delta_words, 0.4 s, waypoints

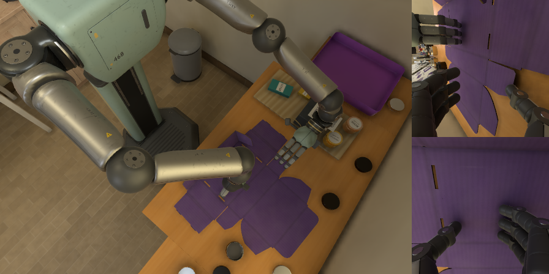R 102 937 171, 1 100 0, 64 -1 77, 56, tips 0 -38 144, 23 36 146, 0 36 146, -23 34 146. L 303 896 262, -56 62 -55, 45 78 44, 70, tips 0 48 145, 23 -39 147, 0 -39 147, -23 -39 147. Base. Camera 957, 0 93 36, 100 0 0

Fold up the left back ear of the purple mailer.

R left 4 down 16 tipaway 0 close 4t500503500i500499500m500499500r500500500 L left 10 up 20 near 10 tipleft 1 close 16t500490500i500500500m500500500r500500500 B500501500
